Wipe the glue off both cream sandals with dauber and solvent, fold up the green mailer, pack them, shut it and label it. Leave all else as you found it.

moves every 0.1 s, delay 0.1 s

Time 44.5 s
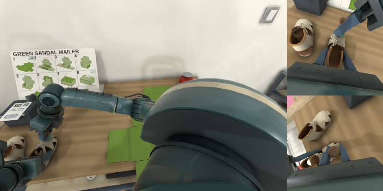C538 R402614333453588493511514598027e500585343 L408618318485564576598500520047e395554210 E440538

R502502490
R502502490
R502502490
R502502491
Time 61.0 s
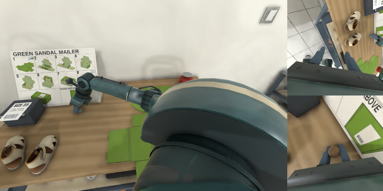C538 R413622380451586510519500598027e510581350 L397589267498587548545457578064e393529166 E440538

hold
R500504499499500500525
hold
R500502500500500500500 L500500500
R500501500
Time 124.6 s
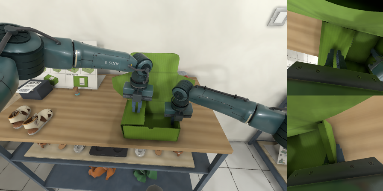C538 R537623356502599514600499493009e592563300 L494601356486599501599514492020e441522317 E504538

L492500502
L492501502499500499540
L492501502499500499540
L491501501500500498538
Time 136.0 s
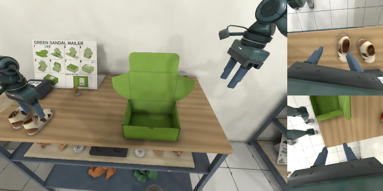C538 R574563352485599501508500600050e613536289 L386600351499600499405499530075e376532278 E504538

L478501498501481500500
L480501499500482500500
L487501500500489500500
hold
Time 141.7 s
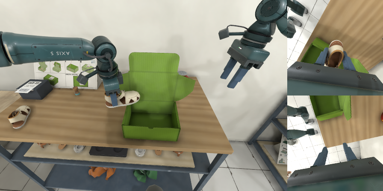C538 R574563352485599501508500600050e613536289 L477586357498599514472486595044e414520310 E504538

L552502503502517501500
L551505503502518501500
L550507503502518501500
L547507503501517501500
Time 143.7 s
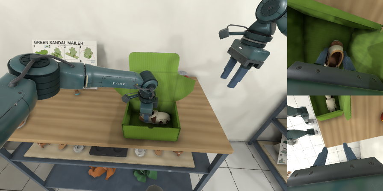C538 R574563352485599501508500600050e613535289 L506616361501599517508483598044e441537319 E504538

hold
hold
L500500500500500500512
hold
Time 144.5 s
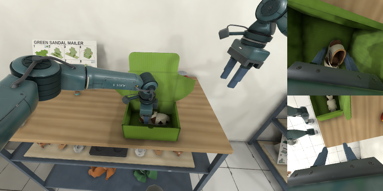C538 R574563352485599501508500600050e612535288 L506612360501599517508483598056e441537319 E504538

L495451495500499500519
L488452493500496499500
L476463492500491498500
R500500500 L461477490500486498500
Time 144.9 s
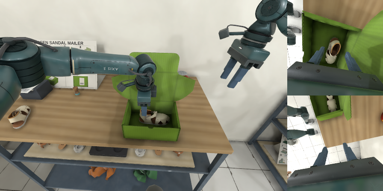C538 R574563352484599501508500600050e612535289 L498594358501598518499482598075e432526317 E504538

L451487490500482497500e454486486
L448491490500481497500e454488483
L448492489500481497500
L447493489500481497500
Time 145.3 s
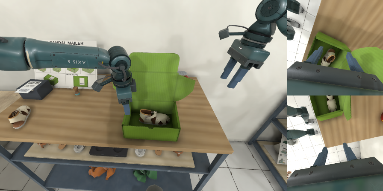C538 R574563352484599501508500600050e613536289 L476590353501598519471482594075e412521310 E504538

L447493490500481497500
L447494492500481497500
L447496494500481498500
L447498495501481498500
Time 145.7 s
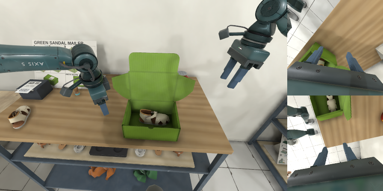C538 R574563352484599501508500600050e613536289 L456588350500598519448484584075e394522298 E504538

L447500497501481497500e469505469
L446502499500481497500
L446503501500481497500
L446505503500480498500
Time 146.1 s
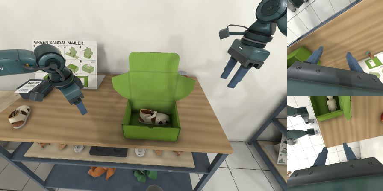C538 R574563352484599501508500600050e613535289 L433588350499598520425486565075e381526284 E504538

L446506504501481498500
L447507504501481497500
L446507505501481497500
L446507505500481497500e491506483
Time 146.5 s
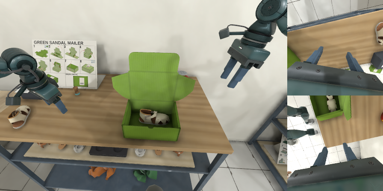C538 R574563352484599501508500600050e613535289 L409591352498598521409489541075e375531275 E504538

L446507505500481497500e493503485
L446507505501481498500
L447507505501481498500
L447507505501481497500
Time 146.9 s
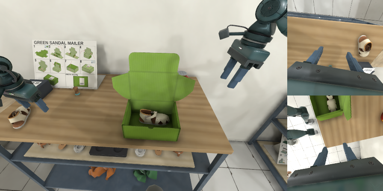C538 R574563352485599501508500600050e613536289 L386594354496598521401493513075e372534270 E504538

L446507504501481497500
L446507504500481498500
L447507505500481498500
L447506506501481498500
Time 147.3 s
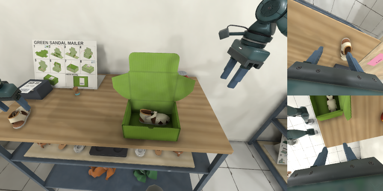C538 R574563352485599501508500600050e613536289 L363597357495598520401498485075e373535271 E504538

L458505504501485498500
L480502502
hold
L500499500
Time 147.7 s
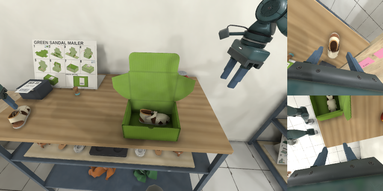C538 R574563352485599501508500600050e613536289 L352599358495598520404501472075e374536275 E504538

hold
L501508503500497500500
L503521508500492500500
L503529509500492501500e507504515
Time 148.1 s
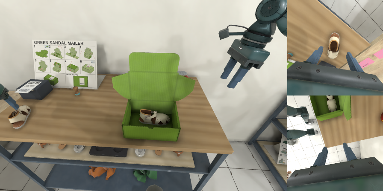C538 R574563352485599501508500600050e613536289 L353604360493598519406500465075e375537277 E504538

L501529507500495501500e507504512
L500527504
L499526503
L499520502
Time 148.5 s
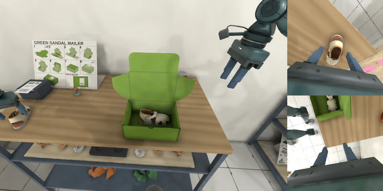C538 R574563352485599501508500600050e613536289 L353615361492598519407500462075e378540282 E504538

L500509501
hold
hold
L500500500500500500460
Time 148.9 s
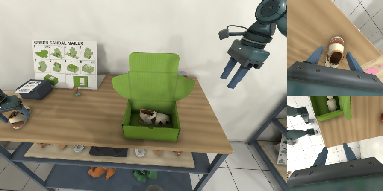C538 R574563352485599501508500600050e613536289 L353617362492598519407500463075e378541283 E504538

L500500500500500500460
L500500500500500500460
L500500500500500500460
L500500500500500500460
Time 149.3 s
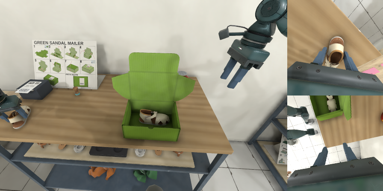C538 R574563352485599501508500600050e613536289 L353617362492598519407500463045e378541283 E504538

L500500500500500500460
L500500500500500500490
L500500500500500500490
L500500500500500500490
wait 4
L505481499500502500500
L513464499500504500500
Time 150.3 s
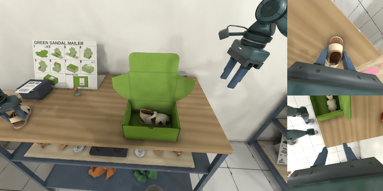C538 R574563352485599501508500600050e613536288 L354615361492598519407500464044e378540281 E504538

L526465498500510500500
L538479498500516499500
L545487498500519499500
L547488497500519500500
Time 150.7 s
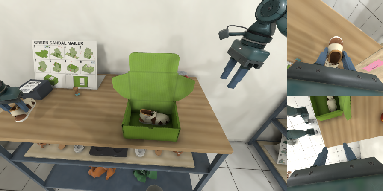C538 R574563352485599501508500600050e613536288 L368604361497598521401500483044e375536275 E504538

L547488496500519500500
L547488497500519499500e500493499
L548489496499519499500
L548488497500519499500
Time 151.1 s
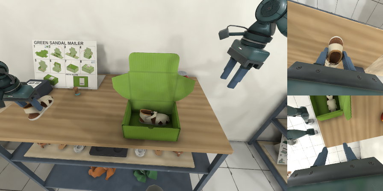C538 R574563352485599501508500600050e613536289 L388598359502598520401500512044e374534274 E504538

L548488497500519500500
L547488496500519500500
L547489496500519500500
L548490496500519499500
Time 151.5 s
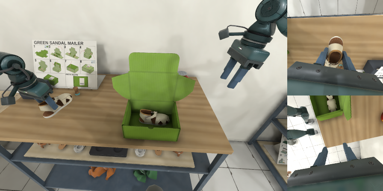C538 R574563352485599501508500600050e613536289 L411593357508598519410499543044e376532277 E504538

L548491496499519499500e510490515
L548493496499519500500
L548494496500519500500
L548495496500519499500
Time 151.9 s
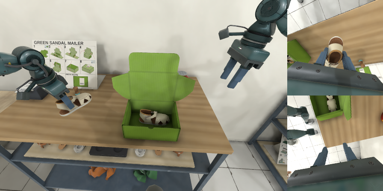C538 R574563352485599501508500600050e613536289 L429590355513598516423500564044e381528284 E504538

L548496496500519499500
L548498496500519500500
L548499496500519500500e521493522
L549500496500519499500e523492522
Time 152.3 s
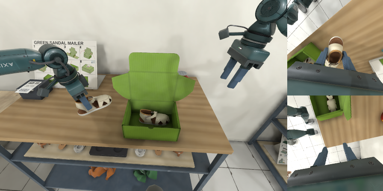C538 R574563352485599501508500600050e613536289 L450589353517598511444500583044e389526293 E504538

L548500496501519499500
L548501495500519500500
L548501495500519500500
L548500496500519499500
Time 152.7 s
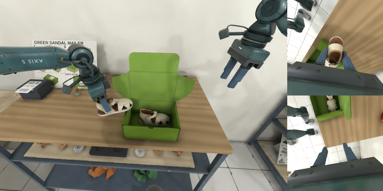C538 R574563352485599501508500600050e613535289 L471590351519598506470500595044e400524303 E504538

L548500496500519499500
L548501495500519500500
L548501495500519500500e538500518
L545500495500518500500e537500515
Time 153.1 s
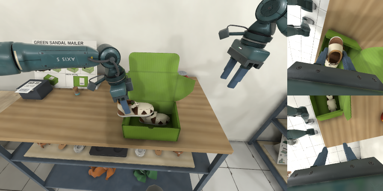C538 R574563352485599501508500600050e613536289 L492590348520598500498501600044e416525312 E504538

L528500497501511499500
hold
hold
hold
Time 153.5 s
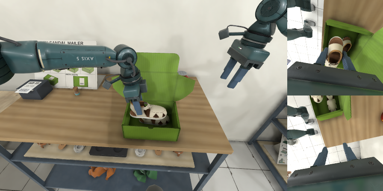C538 R574563352485599501508500600050e613536289 L499590348521598499508500600044e421526314 E504538

L500516501
L500533501
L499541501
L499538501
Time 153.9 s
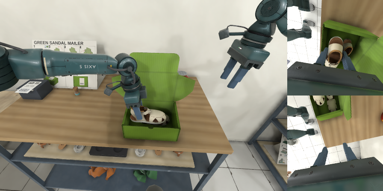C538 R574563352485599501508500600050e613536288 L499603348521598498508500600044e422531315 E504538

L499533500
L499528500500500501500
L500522501
L500517501
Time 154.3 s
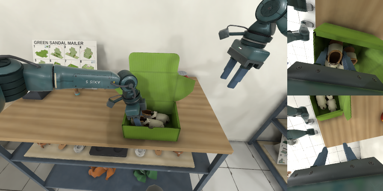C538 R574563352485599501508500600050e613536289 L499614348520598498508500600044e423538316 E504538

L500510500
hold
hold
R494500505 L500501500500500500512
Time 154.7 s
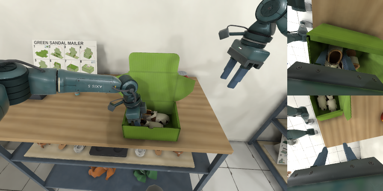C538 R574563352485599501508500600050e613536289 L499616348520598498508500600044e424539316 E504538

R488501510 L500497500
R485501512 L500479500e499485499
R486500511 L499459500500500500494
R486500511 L497449501
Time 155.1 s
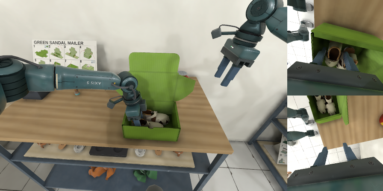C538 R568563357484599501508501600050e608535293 L498605348520598498508500600050e423534316 E504538

R485501512 L493450502
R485501512 L483454506
R486500511 L474459508
R486500511 L468462510500500501500
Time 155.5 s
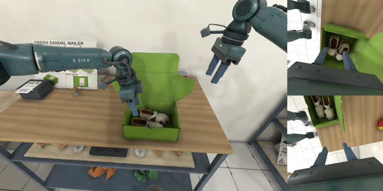C538 R562564362484599501508501600050e601534298 L492588350520598499508500600050e416525312 E504538

R485500512 L467463512500500502500
R486501512 L468464516
R486501511 L470465520500500502500
R486500511 L476469528
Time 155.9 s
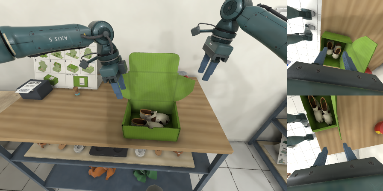C538 R556564367485599501508501600050e594533302 L478572357518598499508500600050e411520309 E504538

R486500512 L484474536500500502500
R486501512 L494481543
R487502511 L501488544500500502500
R492501507 L503495529
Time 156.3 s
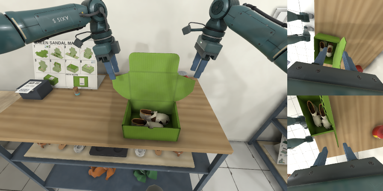C538 R550564371484599501508500600050e587532305 L474563374516599498508500600050e424519313 E504538

R497500502 L503499511
hold
L500500500
R500501500500500500496 L500502500500500500496
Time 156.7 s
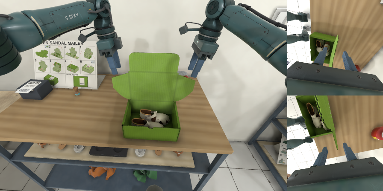C538 R549564372485599501508500600050e586532305 L475563377515599498508500600050e428519314 E504538

R499510500 L501510500
R498520500501500500496 L502519500501501500496e496504500
R497525501 L503525500501502500500
R498523500501500500496e506510499 L503524500501502500496
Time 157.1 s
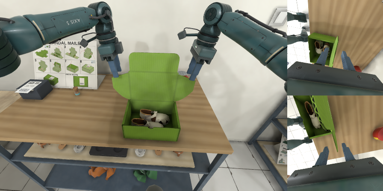C538 R548571372484599502508500600043e587536305 L475569377515599499510500600042e426521314 E504538

R498515500e504504499 L502516500
R499506500500500500496 L501506500500501500496
L500500500
R500499500500500500496 L500499500500500500496
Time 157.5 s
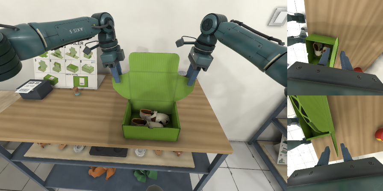C538 R548575372485599502508499600035e588537305 L476573377515599499511499599034e426523315 E504538

hold
R500500500500500500496 L500500500500500500496
hold
R500500500500500500496 L500500500500500500496
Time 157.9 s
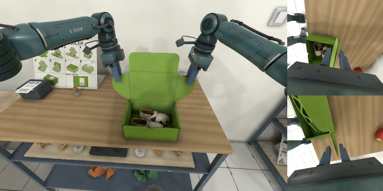C538 R548575372485599502508499600027e588537305 L476573377515599499511499599026e426523315 E504538

hold
R500500500500500500496 L500500500500500500496
hold
R500500500500500500496 L500500500500500500496
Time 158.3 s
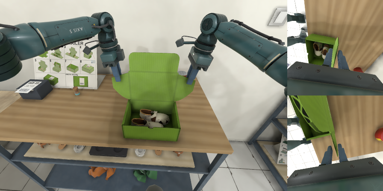C538 R548575372485599502508499600019e588537305 L476573377515599499511499599018e426523315 E504538

hold
R500500499500500500496 L500500500500500500496
hold
R500500500500500500497 L500500500500500500497
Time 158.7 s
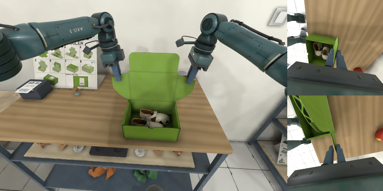C538 R548575372485599502508499600011e588537305 L476573377515599499511499599010e426523315 E504538

hold
R500500500500500500497 L500500500500500500497
hold
hold
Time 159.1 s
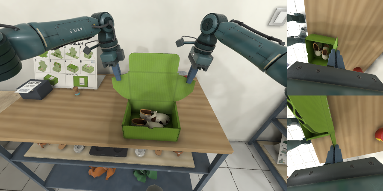C538 R548575372485599502508499600002e588537305 L476573377515599499511499599002e426523315 E504538

L500500500500500500505
hold
R500500500500500500505
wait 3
R499500497500508500500 L500500496500492500500
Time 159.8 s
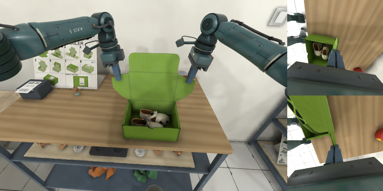C538 R548575372485599502508499600002e588537305 L476573377515599499511499599002e426523315 E504538

R499500494500516500500 L500500493500484500500
R498500493500519501500 L501500492500481499500
R498500493499519501500 L501500493500481499500
R497500493499519501500 L502500492499481499500
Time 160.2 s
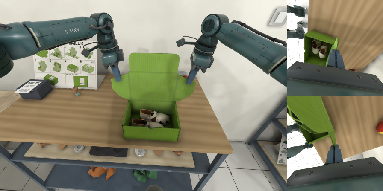C538 R547575369485599506533499594002e592538303 L476573374515599504485499599002e421521313 E504538

R496500493500519500500 L502500492499480499500
R496500493500519500500 L503500492500480500500
R495501493500519500500 L504500493500481500500
R495501494499519501500 L505500493500481499500
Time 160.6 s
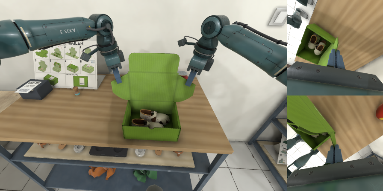C538 R546575366487599510555499584002e595539302 L477573371514599507461499592002e418519311 E504538

R494501494499519501500 L505500493500481499500
R494501495500519500500 L506500494500481500500
R494501495500519500500e501496499 L506500494500481500500
R493501495500519501500e500497500 L507500494500481499500e503491498
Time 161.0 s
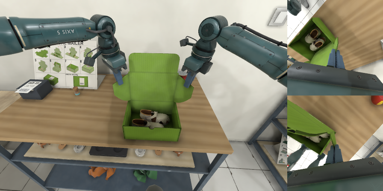C538 R544575364490599513576499565002e596539301 L478573369512599511436499577002e418517310 E504538

R493501496500519501500 L507500494500481499500
R493501496500519501500 L508500495500481499500
R492501496500519500500 L508501495500481499500
R492501496501519500500 L508501495501481499500
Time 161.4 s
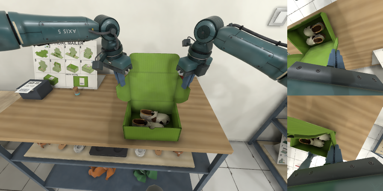C538 R541575362494598516591499540002e595539302 L481574366509599514417499556002e419513309 E504538

R492502496502518501500 L508501494502481499500
R492502495502518501500 L508501494502481499500
R492503495503518501500 L509502494503482499500
R492504494505518501500 L509502494505482498500
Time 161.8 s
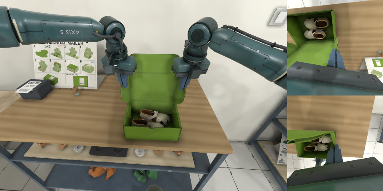C538 R538575360498598521599499514002e595539302 L484574364505598520405499530002e421510309 E504538

R492505493507517501500 L508503492507483497500
R492507492509514502500 L507505491509485497500
R494509491512512501500e508503495 L506507490511488497500e501487494
R495511489514508501500 L504509488514491497500
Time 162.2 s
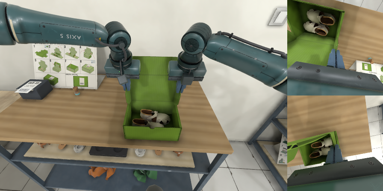C538 R535577357503594533599501490002e597541301 L486576360502595532400501505002e421506307 E504538

R497513487516505500500 L503511487516495497500
R498516487518502499500 L502514486518498498500
R498517487518500498500 L500515486518500499500
R499518488518498497500 L500516487518502500500
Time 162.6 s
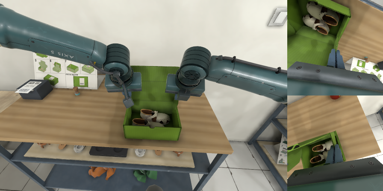C538 R534582351506583556598504483002e602546297 L487581354502583556400504498003e421502305 E504538

R500518489517497497500 L499517488518503500500e501515509
R501518490517497496500 L499518489518504501500e500526514
R501517491516496495500 L499517490517504502500
R500511494510497496500 L500511494510503501505
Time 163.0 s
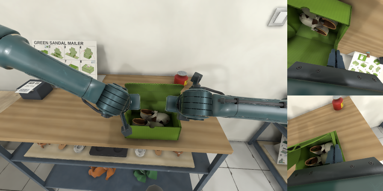C538 R534589346507565576599504488002e605552294 L486588349505565576400504503003e422510309 E504538

R500504498
hold
hold
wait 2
R499500501500499499520
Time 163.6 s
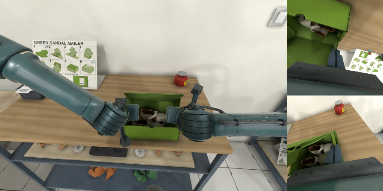C538 R534591345506560580599503490002e605553294 L486589348506560580400503505002e422512310 E504538

hold
R500500501500500499500
hold
R500495493496500500500
